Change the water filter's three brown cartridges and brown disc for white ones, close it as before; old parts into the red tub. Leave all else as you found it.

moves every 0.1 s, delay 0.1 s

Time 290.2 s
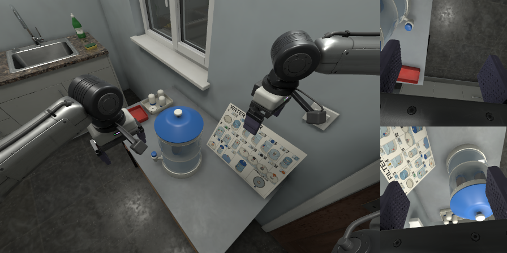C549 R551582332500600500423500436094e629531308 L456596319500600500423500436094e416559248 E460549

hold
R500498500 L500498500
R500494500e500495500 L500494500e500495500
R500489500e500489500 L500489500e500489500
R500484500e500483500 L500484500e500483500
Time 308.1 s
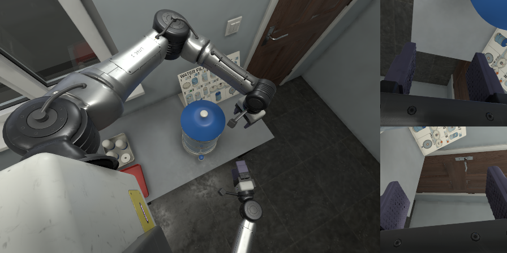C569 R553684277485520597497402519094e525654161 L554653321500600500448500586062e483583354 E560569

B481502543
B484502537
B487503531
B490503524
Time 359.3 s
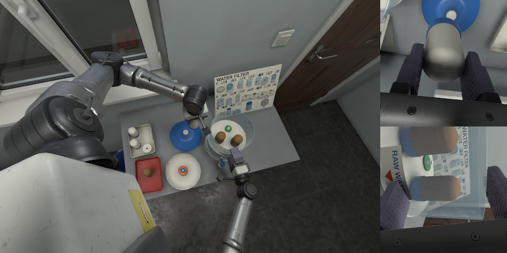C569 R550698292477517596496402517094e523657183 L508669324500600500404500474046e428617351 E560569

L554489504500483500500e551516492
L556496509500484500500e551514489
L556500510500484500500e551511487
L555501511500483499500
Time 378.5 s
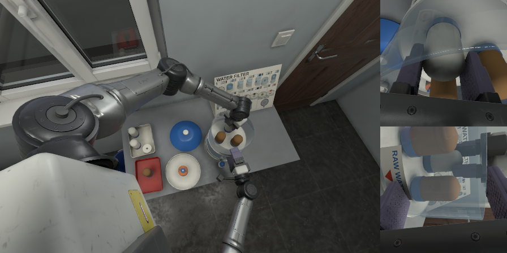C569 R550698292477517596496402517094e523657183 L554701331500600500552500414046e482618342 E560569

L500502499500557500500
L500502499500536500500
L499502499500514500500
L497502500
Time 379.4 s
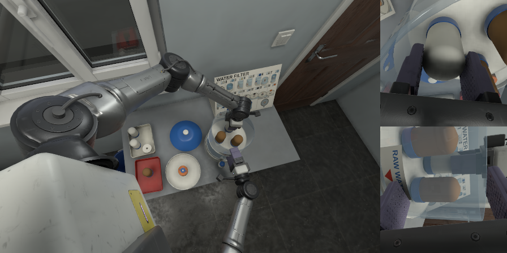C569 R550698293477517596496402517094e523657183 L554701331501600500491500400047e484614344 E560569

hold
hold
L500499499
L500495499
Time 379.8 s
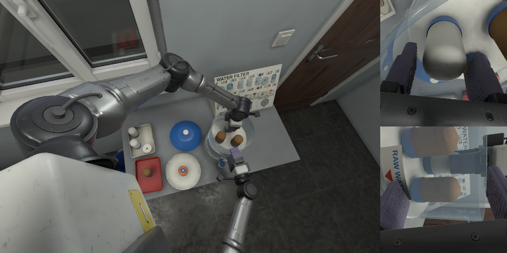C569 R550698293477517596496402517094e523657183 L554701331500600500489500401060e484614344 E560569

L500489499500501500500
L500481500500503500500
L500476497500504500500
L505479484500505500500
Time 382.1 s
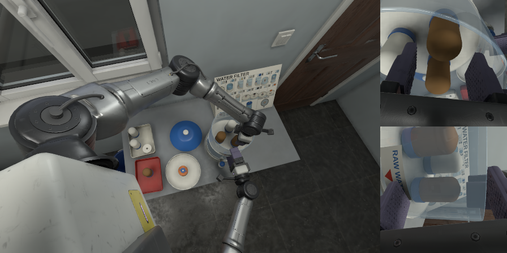C569 R550698293477517596496402517094e523657183 L561693310500600500470500405060e492613339 E560569

L500522499500503500475e508501493
L500513500e507498496
hold
hold
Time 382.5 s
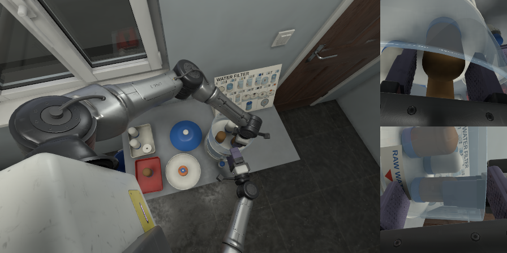C569 R550698293477518596496402517094e523657183 L561701310500600500466500406060e495615336 E560569

hold
L500500499
hold
hold
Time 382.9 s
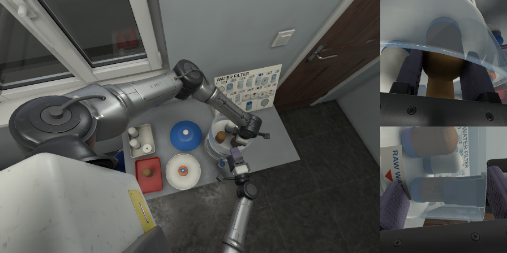C569 R550698293477517596496402517094e523657183 L561701310500600500466500406046e495614336 E560569

hold
L500501499500496500500
L500502499500490500500
L500502499500479500500
L500502499500468500500
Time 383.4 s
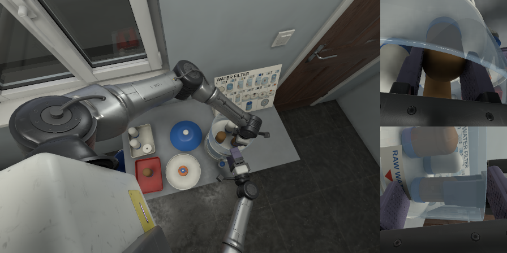C569 R550698293477517596496402517094e523657183 L561701310500600500475500403046e495615336 E560569

L500502499500455499500
L500501499500445499500
L500501499500440500500
L500501500500438500500e494509497
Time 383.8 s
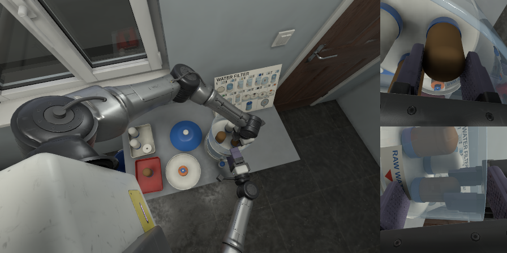C569 R550698293477517596496402517094e523657183 L561701310500600500542500409046e492618335 E560569

L500500500500439500500
L500500500500440500500
L500500500500439500500
L499500500500439500500
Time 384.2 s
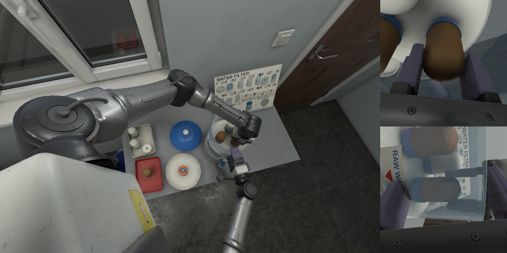C569 R550698293477517596496402517094e523657183 L561701310500600500597500477046e490622334 E560569

L499500500500440500500
L499500500500440500500
L499500500500439500500e494510493
L499500500500439500500
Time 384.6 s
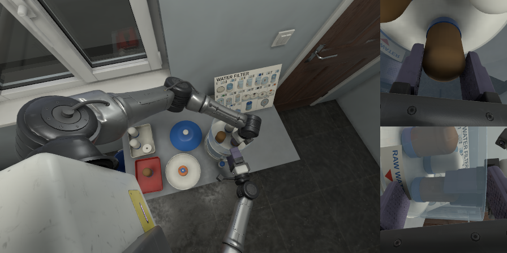C569 R550698293477518596496402517094e523657183 L561701310500600500579500562046e486628331 E560569

L499500500500440500500
L499500499500439500500
L499500499500440500500
L499500499500440500500e495511489
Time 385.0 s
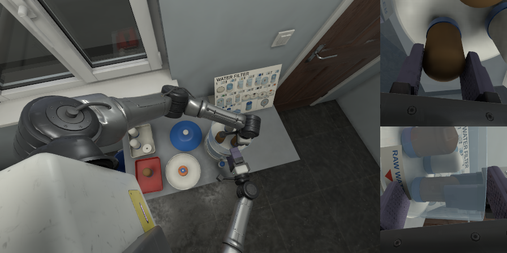C569 R550698293477517596496402517094e523657183 L561701310500600500500500600046e484633327 E560569

L499500499500439500500
L499500499500440500500
L499500498500440500500
L499500498500439500500
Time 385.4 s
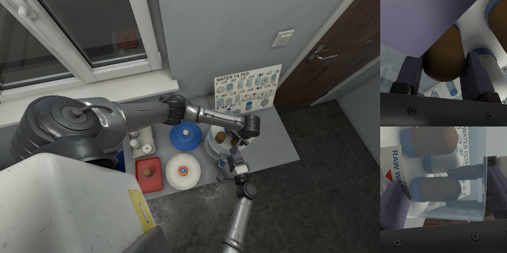C569 R550698293477517596496402517094e523657183 L561701310500600500422500563046e481638321 E560569

L499500498500440500500e497512484
L499500498499440500500
L499500498499440500500
L500500498499439500500
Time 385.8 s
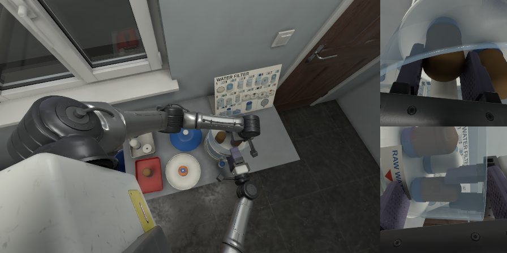C569 R550698293477517596496402517094e523657183 L561701310500600500403500478046e480644314 E560569

L500500498499440500500
L500500498500440500500e501509477
L501500498500440500500
L501500499500444499500e507511456
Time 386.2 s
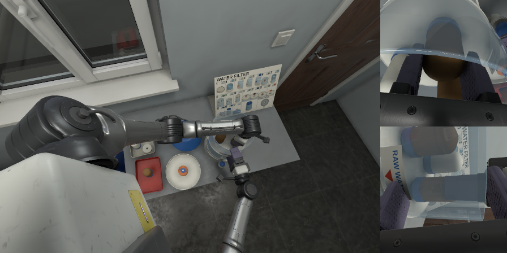C569 R550698293477517596496402517094e523657183 L561701310500600500457500410046e479648304 E560569

L500500499500465500500
L500500498500487500500
hold
L500500499500500500500
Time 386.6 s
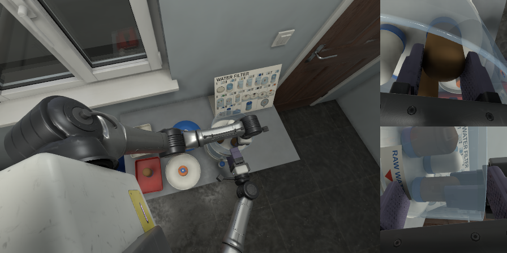C569 R550698292477517596496402517094e523657183 L561701310500600500498500400046e481651292 E560569

L500500499500500500510
hold
hold
hold
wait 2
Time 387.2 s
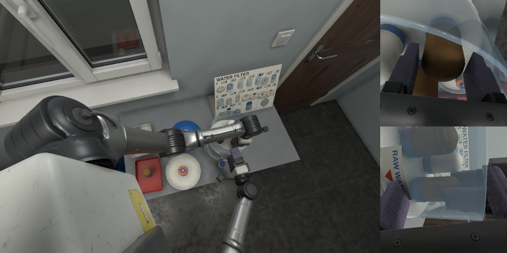C569 R550698292477517596496402517094e523657183 L561701310500600500498500400056e481651292 E560569

L500501500500504500500
L500501500500525500500
L499500500500548500500
L499500500500558500500
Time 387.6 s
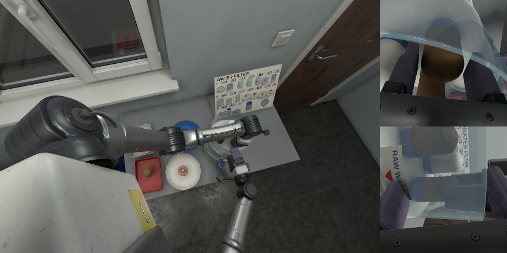C569 R550698292477517596496402517094e523657183 L561701310500600501473500404056e481651293 E560569

L499500500499560500500
L500500500499560500500
L500500500500560500500e499490527
L500500499500561500500
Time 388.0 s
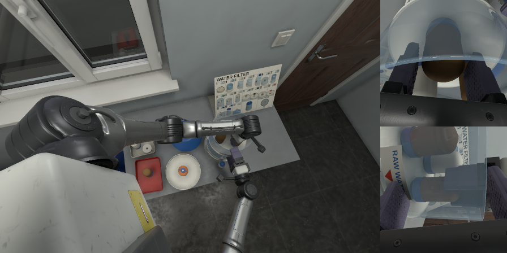C569 R550698292477517596496402517094e523657183 L561701310500600500408500460056e479648304 E560569

L499500500500560500500
L499501499499560500500
L500500500499560500500
L499500500500560501500
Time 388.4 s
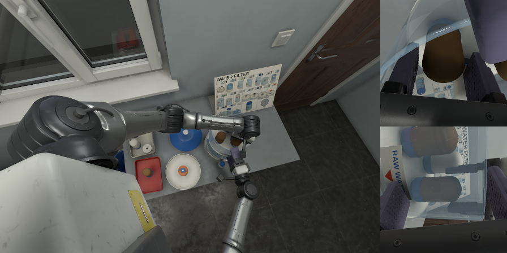C569 R550698292477517596496402517094e523657183 L561701310500600500412500548056e480644314 E560569

L500500500500560500500e505485520
L500500499500561500500
L499500500500560500500
L499500499500560500500
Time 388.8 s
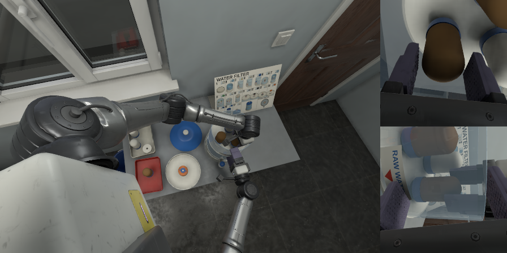C569 R550698292477517596496402517094e523657183 L561701310500600500483500598056e482638322 E560569

L500500500500560500500
L500500500500560501500
L500500500500561501500
L500500499500561500500
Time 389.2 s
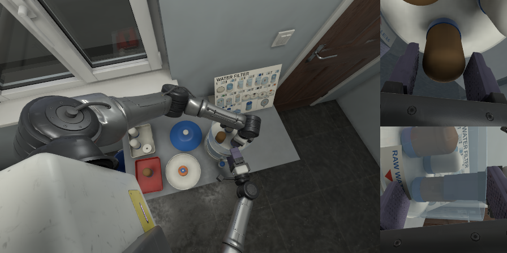C569 R550698292477517596496402517094e523657183 L561701310500600501566500575056e484633327 E560569

L500500499499560500500
L499500500500560500500
L499500500500560500500
L499501499500561500500e508486508
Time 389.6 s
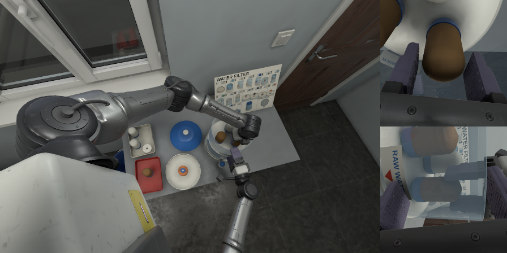C569 R550698292477517596496402517094e523657183 L561701310500600500600500495056e487627331 E560569

L500500499500561500500
L500500500500561500500
L500500500500561500500
L499500500500561501500
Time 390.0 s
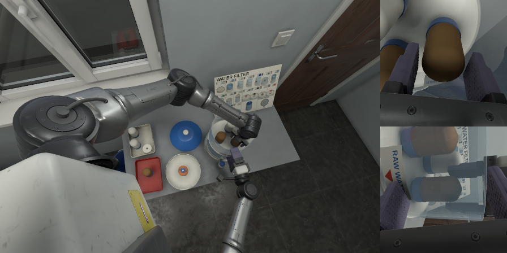C569 R550698292477517596496402517094e523657183 L561701310500600500558500419056e490622334 E560569

L500500499500556500479
L500501499500535500500
hold
hold
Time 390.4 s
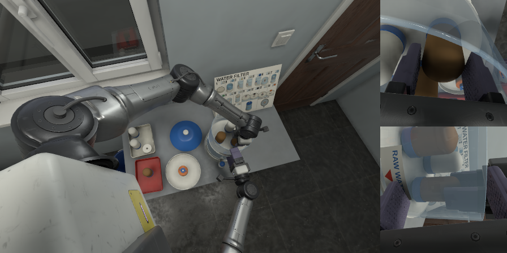C569 R550698292477517596496402517094e523657183 L561701310500600500497500400047e492618335 E560569

L499500499499500500500
hold
L499500499500496500500
L499500499499475500500
L499500499499452500500
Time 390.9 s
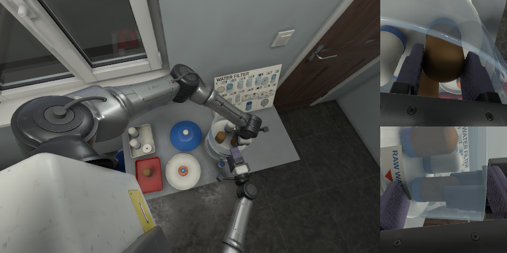C569 R550698292477517596496402517094e523657183 L561701310500600500499500400046e492618335 E560569

L499500499499442500500e495508497
L499500499499440500500
L499500499499439500500
L499500499500439500500
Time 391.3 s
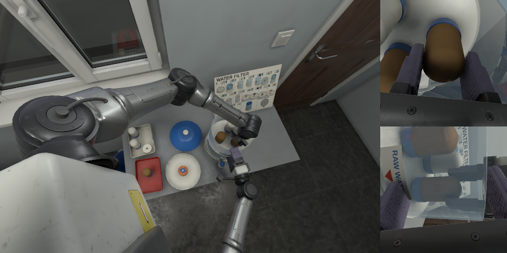C569 R550698292477517596496402517094e523657183 L561701310500600500569500428046e490622334 E560569

L499500499500438500500
L499500499500439500500
L499500499500439500500
L499500499500438500500
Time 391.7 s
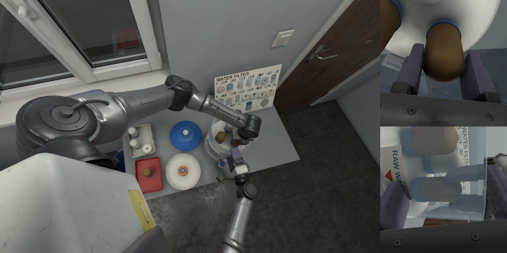C569 R550698292477517596496402517094e523657183 L561701310500600500600500509046e487627331 E560569

L499500499500439500500
L499500499500439500500e494511492
L499500499500439500500
L499500499500439500500
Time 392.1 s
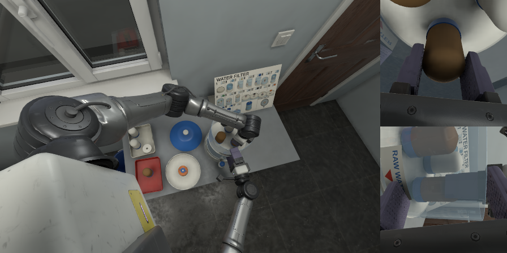C569 R550698292477517596496402517094e523657183 L561701310500600500555500584046e484633327 E560569

L499500499500438500500
L499500499500438500500
L499500499500439500500
L499500499500440500500
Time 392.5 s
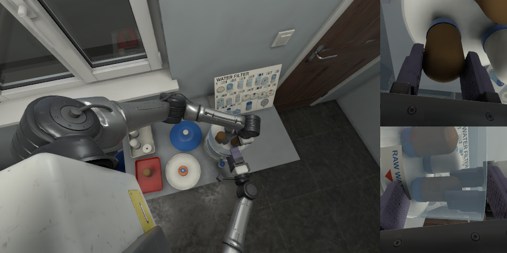C569 R550698292477517596496402517094e523657183 L561701310500600500468500595046e481638321 E560569

L499500499500439500500e497512484
L500500499500439500500
L499500499500439500500
L499500499500439500500
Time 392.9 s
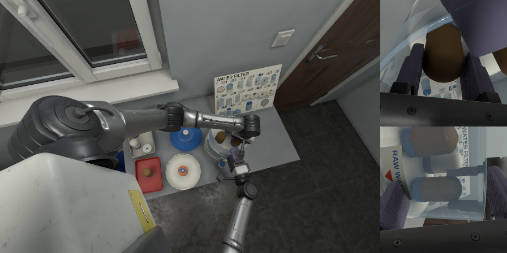C569 R550698292477517596496402517094e523657183 L561700310500600500406500534046e480644314 E560569

L499500499500439500500
L499500499500439500500e501509477
L500500499500439500500
L499500499499440500500
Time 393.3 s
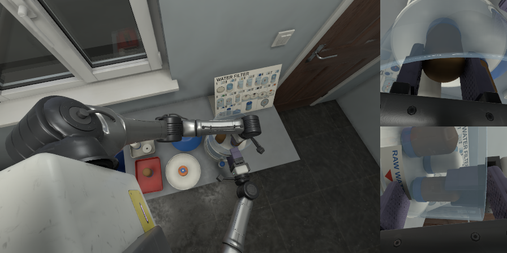C569 R550698292477517596496402517094e523657183 L561700310500600500415500447046e479648304 E560569

L500500499500439500500
L500500499499443500500e509506461
L499500499499464500500
L499500499500486500500
